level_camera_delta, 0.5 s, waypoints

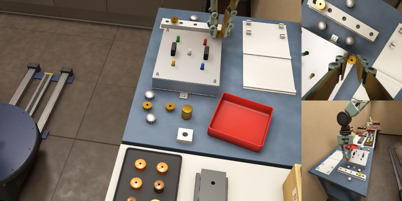R 236 704 955, 0 100 0, 98 0 19, 25. Camera 782, 1 74 67, 100 -1 0

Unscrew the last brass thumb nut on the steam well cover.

R500499500500406500489
